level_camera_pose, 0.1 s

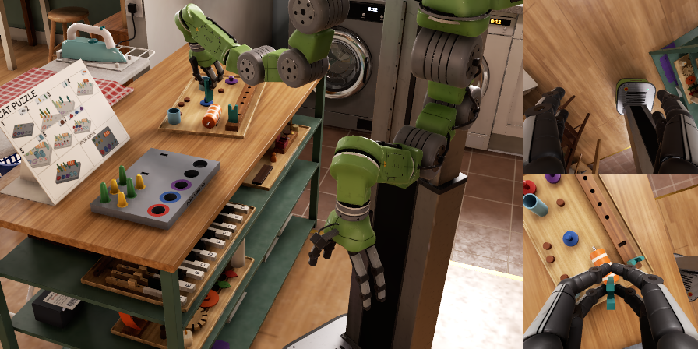R -162 848 1952, 21 94 27, 79 0 -61, 0, tips 18 -6 146, 18 7 146, -18 11 147, -18 -11 148. L 163 790 908, 0 100 0, -59 0 81, 126, tips 18 74 147, 18 -74 147, -18 -74 147, -18 74 147. Base. Camera 1016, 0 53 85, 100 -1 0
R460712738521594527579500439000t500500500i500500500m500500500r500500500 L541697477500600500441500581126t500500500i500500500m500500500r500500500 B500500500

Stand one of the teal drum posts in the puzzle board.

R455712735516594530589500454000t500502499i500497499m500492497r500508497
